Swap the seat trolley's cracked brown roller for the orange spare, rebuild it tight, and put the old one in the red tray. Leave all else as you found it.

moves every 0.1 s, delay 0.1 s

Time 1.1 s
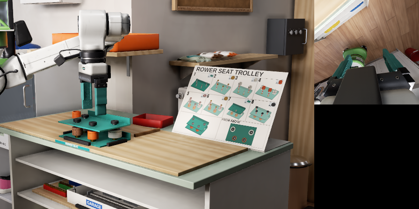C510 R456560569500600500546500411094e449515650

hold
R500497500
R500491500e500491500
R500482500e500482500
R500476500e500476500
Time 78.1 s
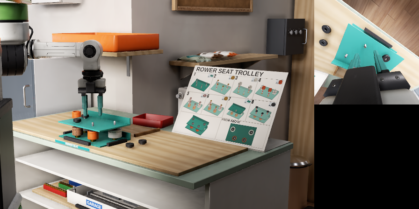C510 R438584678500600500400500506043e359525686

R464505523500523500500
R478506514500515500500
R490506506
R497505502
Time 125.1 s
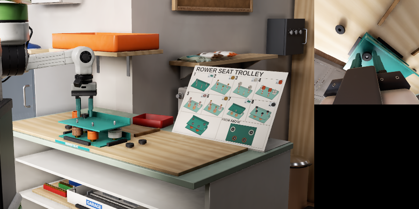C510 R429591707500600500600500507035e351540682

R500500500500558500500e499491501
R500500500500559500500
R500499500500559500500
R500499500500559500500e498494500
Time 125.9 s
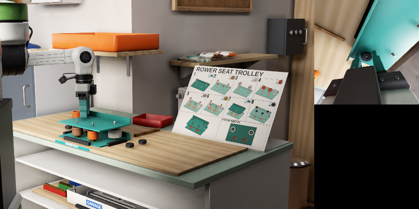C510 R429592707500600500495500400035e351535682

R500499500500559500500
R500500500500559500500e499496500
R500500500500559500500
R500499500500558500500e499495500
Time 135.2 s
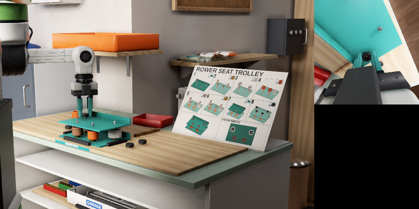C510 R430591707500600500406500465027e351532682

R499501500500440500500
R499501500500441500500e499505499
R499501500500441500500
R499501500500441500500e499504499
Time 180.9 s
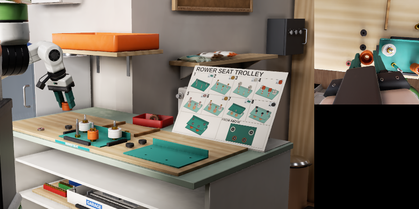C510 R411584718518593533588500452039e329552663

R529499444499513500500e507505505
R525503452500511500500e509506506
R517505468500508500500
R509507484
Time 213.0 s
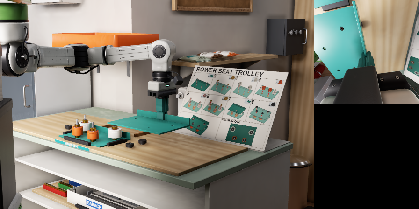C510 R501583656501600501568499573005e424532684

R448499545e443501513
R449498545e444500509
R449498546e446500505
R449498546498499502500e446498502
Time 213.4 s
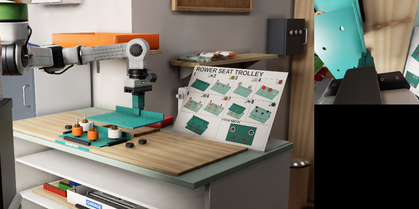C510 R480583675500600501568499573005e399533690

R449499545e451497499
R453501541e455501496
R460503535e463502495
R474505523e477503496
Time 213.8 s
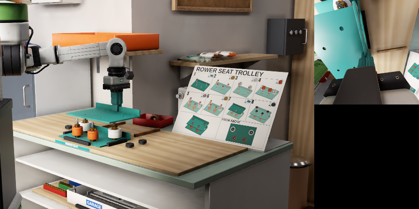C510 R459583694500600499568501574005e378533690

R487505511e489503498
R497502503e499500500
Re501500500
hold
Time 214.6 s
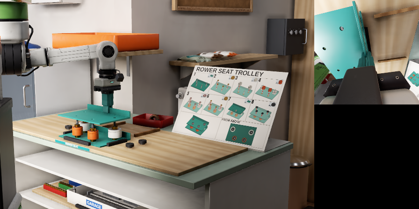C510 R452586701499600500567501574005e371535689

R500501499499501501500
R500503499
R500505500
R500505500
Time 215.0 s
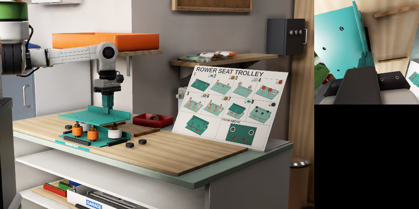C510 R452588701499600499568501573005e372535689

R500503500
R500500499
hold
hold
hold
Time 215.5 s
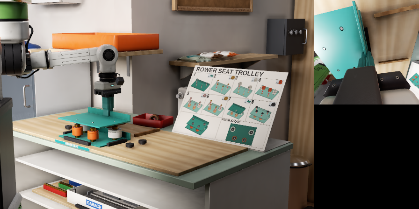C510 R453589701499600499568501573005e372537688

R500499499
R500501500
R500504500
R500505500500500500500
R500505499e498501500
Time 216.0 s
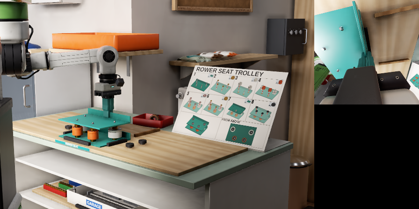C510 R453591701499600500568501573005e372537688

R499503499e497500500
Re499500500
hold
hold
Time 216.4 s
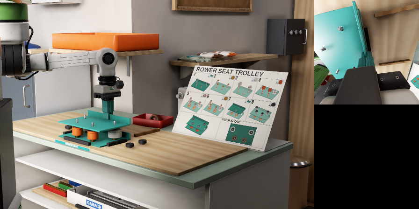C510 R452593701500600500568500573005e371538688

hold
R500500500501500500519
hold
hold
hold
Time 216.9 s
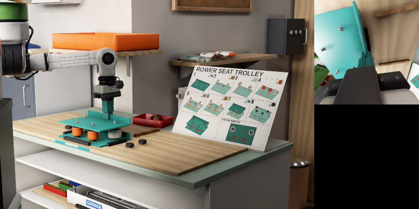C510 R452593701500600500568500573005e371538688

hold
hold
hold
hold
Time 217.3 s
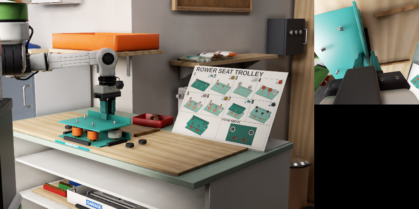C510 R452593701500600501568500573024e371538688

R500493500
R498487502500499500503
R490482511500497500500
R481481522499495500509e487486499
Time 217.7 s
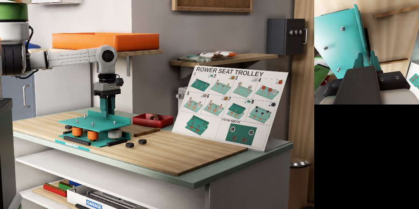C510 R452590701500600501568500574024e371537688

R470485534499493500500
R462492543500492500505
R457497549500492500500
R457500549500493500505e481495494
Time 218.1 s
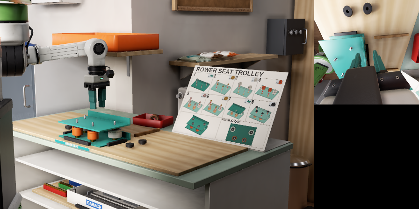C510 R439584717500600500559500580038e363533687

R459505546500493500500
R464511541501493500500
R475524529501494500500
R486533516501495501500
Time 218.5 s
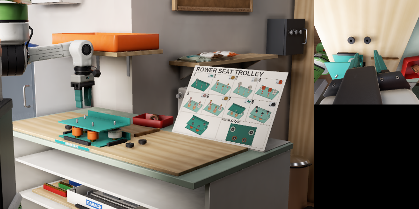C510 R424586734500600499552500585043e358533685

R495532506501496501500
R499524501e501510499
R500513500
R500504500500500500500
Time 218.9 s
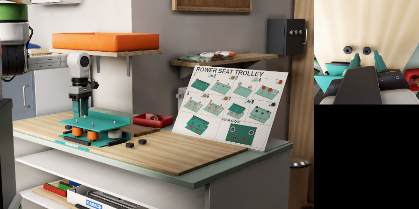C510 R420599738499600500547500588043e358539684

hold
hold
hold
R500504499
R500509500
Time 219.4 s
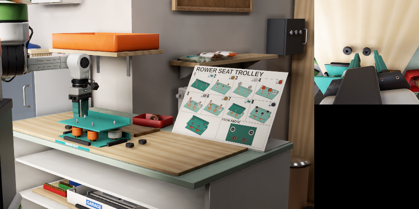C510 R420600738500600500547500588043e358539684

R500515500
R501516500
R501514499
R500509500
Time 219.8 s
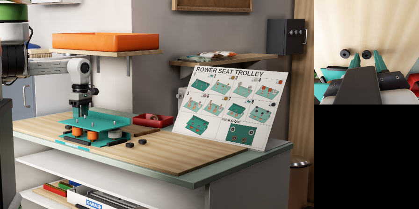C510 R421606738500600500547500588043e358542684

R500504500
R500501500
hold
R500500500500500500472
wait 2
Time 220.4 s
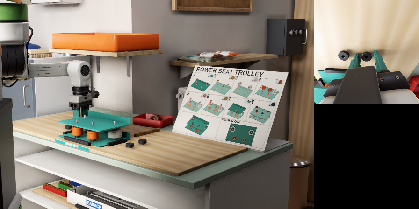C510 R421608738500600500547500588043e359544684

hold
hold
hold
hold
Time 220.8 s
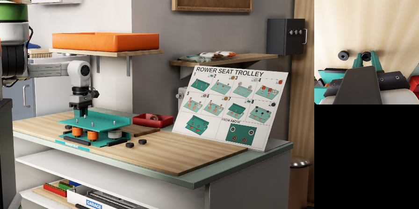C510 R421608738500600500547500588027e359544684

hold
R500492500500499500500
R500482500500497500500
R500466500500492500500e495481501
R500455498500486500500e496475503
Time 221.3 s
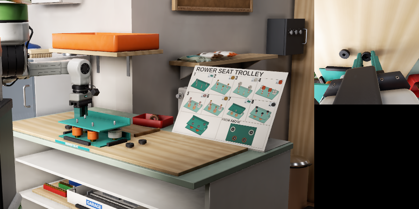C510 R421604738500600500545500589027e358543684

R503454489500482500500e494478501
R507463476500480500500e492484499
R512477459500480500500e488493496
R516489446499480500500e488501495
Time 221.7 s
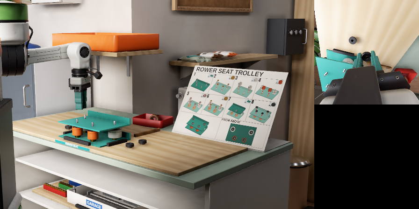C510 R421589735500600500527500596027e356534684

R518499443499481500500e490507495
R516504449499483500500
R511507465499488500500
R506508482499494500500
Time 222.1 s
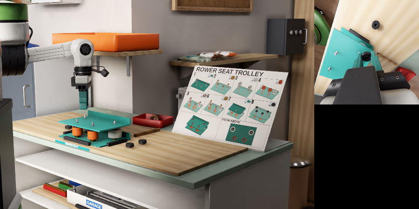C510 R428585712500600501496499600027e352535682

R502506493
R501502498500499500500
R500500500
hold
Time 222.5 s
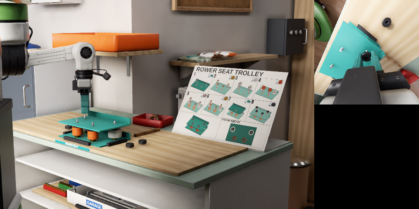C510 R430587707500600500490500600027e352538682

hold
R500502500
R500505500
R500508500500501500500
R499509500500503500500
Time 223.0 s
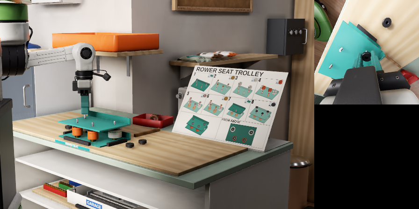C510 R430588707500600500490500600027e352538682

R499507500500512500500
R499505500500521500500e497499499
R500502500500523500500e498496500
R499502500500524500500
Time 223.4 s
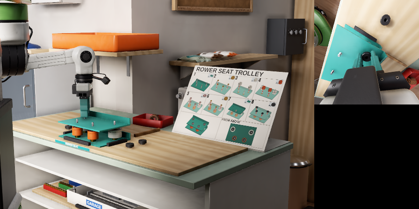C510 R430591707500600500506500600027e351540682

R499502500500537500500
R499502500500552500500e498494500
R500502500500560500500
R500502500500562500500
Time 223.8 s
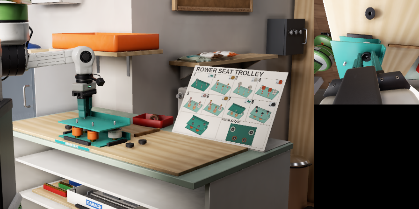C510 R430591707500600500555500583027e351538682

R500502500500562500500e501494501
R500502500500562500500
R500502500500563500500e501494501
R500502500500563501500
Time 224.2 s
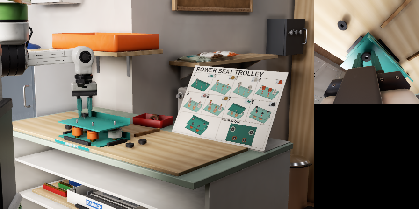C510 R429591707500600500600500510027e351535682

R500502500500562501500e500493501
R500502500500562500500
R500502500500563500500
R501502500500563501500e501496501
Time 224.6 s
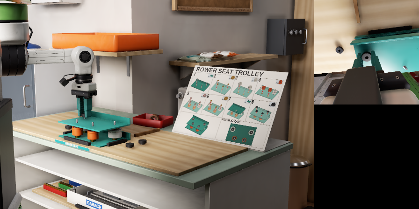C510 R429591707500600500570500429027e350533682

R501502500500562501500
R501502500500562500500e501494501
R501502500500563500500
R501502500500563500500
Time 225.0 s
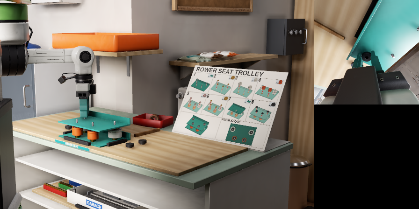C510 R429591707500600500489500401027e350531682

R501502499500563500500e500499500
R501502499500562500500
R501502499500562500500e499496500
R501502499500563500500
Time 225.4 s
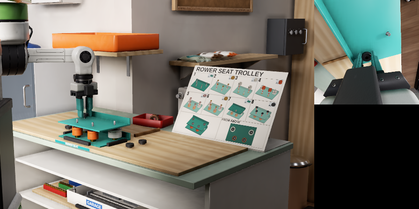C510 R429591707500600500416500446027e351530682

R501502499500563500500e499496500
R500502499500563500500
R500502499500563500500
R500502499500558500500e500499500
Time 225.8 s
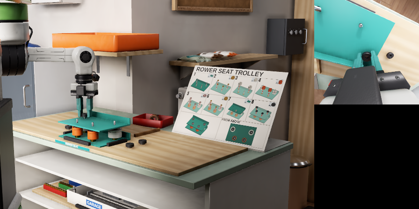C510 R429591707500600500402500521027e351528683

R500502499500537500500
R500502499500515500500
hold
hold
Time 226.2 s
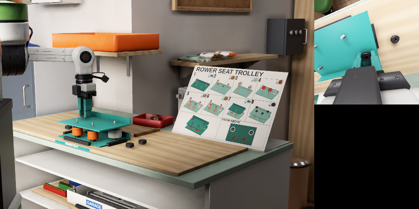C510 R430592707500600500436500577027e351528683

R500502499499500500510
R500502499499500500508
R500502499500500500500
hold
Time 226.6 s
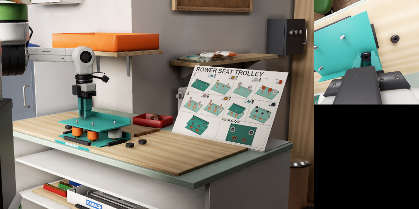C510 R430592707500600500437500578027e351528683

hold
hold
R500500500500496500500
R500500500500477500500
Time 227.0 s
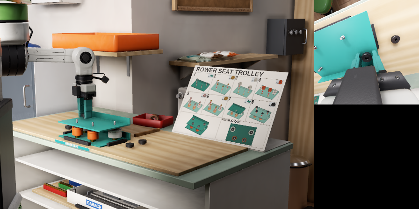C510 R429592707500600500437500577035e351528683

R500499500500455500500e500501500
R500499500500444500500
R500499499500442500500e500500500
R500500499500441500500
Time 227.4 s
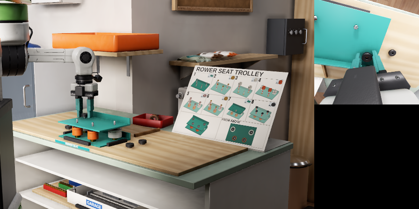C510 R430592707500600500403500525035e351529683

R499499500500441500500e498501499
R500500500500441500500
R500500500500441500500e500501500
R500500500500442500500
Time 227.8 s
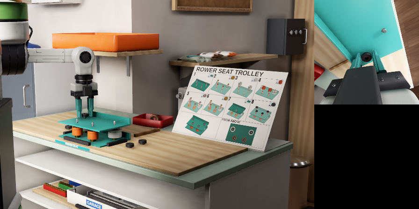C510 R429592707500600500412500453035e351530682

R500499500500442500500
R500499500500441500500e501503500
R500500500500441500500
R500499500500441501500e500502500
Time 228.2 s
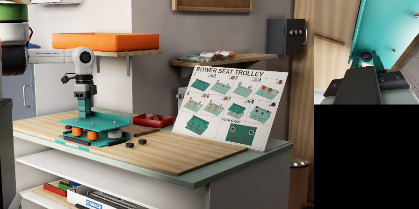C510 R429592707500600500487500401035e350531682

R500500499500441500500
R500499499500442500500e501503500
R500499500500442500500
R501499500500441500500e500501500
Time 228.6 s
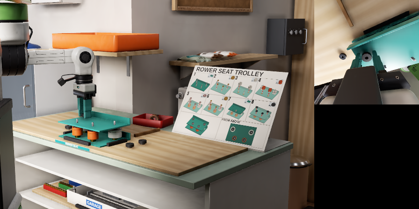C510 R429592707500600500557500418035e350533682

R500500500500441500500
R500500500500441500500
R500500500500441500500e501504500
R500499499500442500500
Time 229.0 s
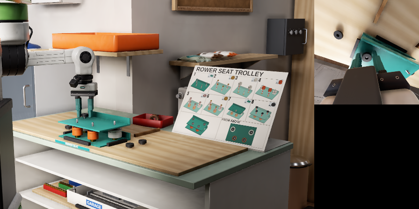C510 R429592707500600500599500489035e351535682

R500499499500442500500
R500500500500441500500e499505499
R500500500500441500500
R500499500500441500500
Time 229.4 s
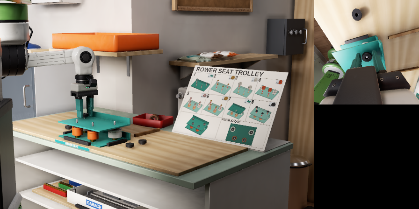C510 R429592707500600500567500574035e351537682

R500499500500445500480e499505499
R500499500500465500500
hold
R500500500500498500500
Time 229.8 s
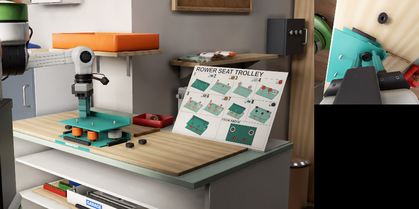C510 R429591707500600500511500599029e351538682

hold
hold
R500500500500504500500
R500500500500523500500
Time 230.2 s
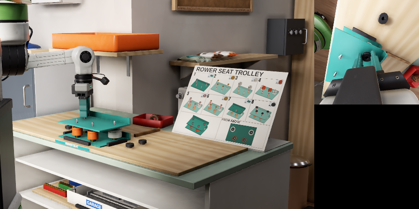C510 R429591707500600500511500599027e351539682

R500500500500545500500e501495501
R500500500500556500500
R500500500500559500500e500493501
R500500499500559500500
